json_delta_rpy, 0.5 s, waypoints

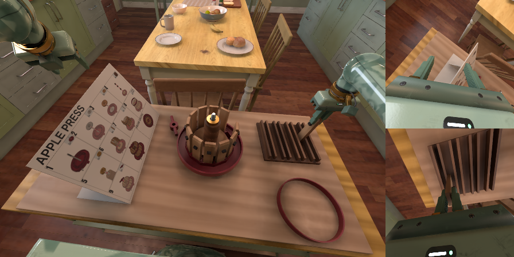R 607 -403 145, 0 0 -100, -5 100 0, 10. L 557 424 334, 52 24 -82, 43 -90 1, 72. Base. Head 7 52. Camera 162 9 596, 62 7 -78, 12 -99 0

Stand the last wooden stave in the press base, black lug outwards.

{"right": {"position": {"x": -1.3, "y": 9.1, "z": 80.2}, "rotation": {"roll": -0.2, "pitch": -0.1, "yaw": 0.0}, "grip": 0.00}, "left": {"position": {"x": -0.3, "y": -0.6, "z": 0.7}}, "base": {"forward": 0.1, "left": 0.0, "turn_left": 0.0}}
